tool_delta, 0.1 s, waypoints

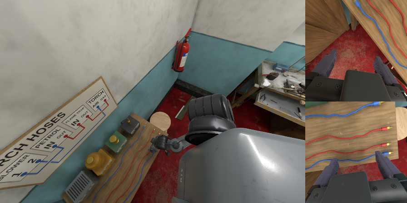R 7 840 160, -25 96 15, 54 0 84, 94. L -95 840 -282, -29 96 -4, -12 0 99, 94. Base. Head -77 56. Camera 1771, 0 83 55, 100 0 0

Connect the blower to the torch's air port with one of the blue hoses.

R500501500499501500500 L499501500500501500500 B560510391
